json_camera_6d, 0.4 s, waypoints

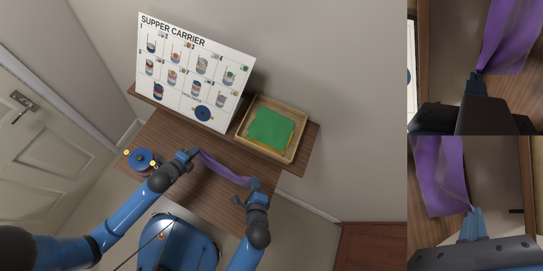R 204 184 792, 16 -57 81, 26 -77 -59, 2. L -36 65 837, 50 -40 76, -26 77 58, 2. Base. Camera 1037, 2 -40 -92
{"right": {"position": [0.204, 0.184, 0.792], "rotation": [-0.952, -0.306, -0.023, 0.260, -0.766, -0.588], "gripper": 0.002}, "left": {"position": [-0.036, 0.065, 0.837], "rotation": [0.824, 0.491, -0.283, -0.261, 0.772, 0.580], "gripper": 0.002}, "base": [0.000, 0.000, 0.000]}

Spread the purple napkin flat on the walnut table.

{"right": {"position": [0.186, 0.229, 0.811], "rotation": [-0.944, -0.329, -0.015, 0.285, -0.794, -0.536], "gripper": 0.003}, "left": {"position": [-0.054, 0.110, 0.855], "rotation": [0.833, 0.481, -0.275, -0.287, 0.799, 0.528], "gripper": 0.003}, "base": [0.000, 0.000, 0.000]}
